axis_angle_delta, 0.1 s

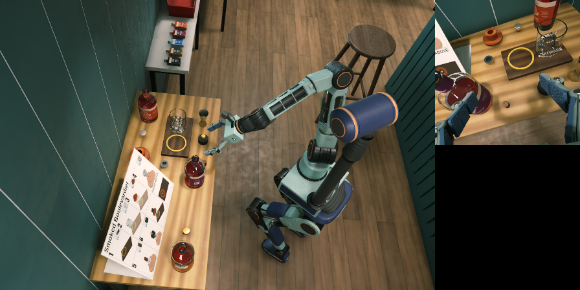R 429 314 1011, 56 39 -73, 57 -82 0, 118. Base. Camera -99 1011 2330, 31 -45 -84, -75 -65 7

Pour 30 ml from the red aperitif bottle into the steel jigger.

position: -3.7 3.7 0.6; rotation: 0.32 -0.37 0.87 4.6
base: 0.0 0.0 0.0
